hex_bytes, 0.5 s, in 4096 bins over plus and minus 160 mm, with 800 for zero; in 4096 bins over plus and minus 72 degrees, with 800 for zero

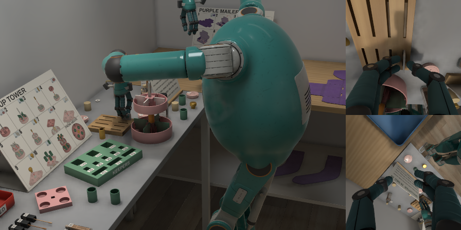R 47 607 2167, 1 100 0, 42 -1 -91, 46, tips 0 -32 145, 12 31 147, -12 31 147. L -221 866 1880, 6 100 -3, 38 1 93, 12, tips 0 15 145, 12 -14 146, -12 -14 147. Base. Camera 914, -2 42 91, 100 4 0

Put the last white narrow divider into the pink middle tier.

800800800800800800A28800800800800800800800800800800800800800800800FFF80078B80180086D80280087B801800800800
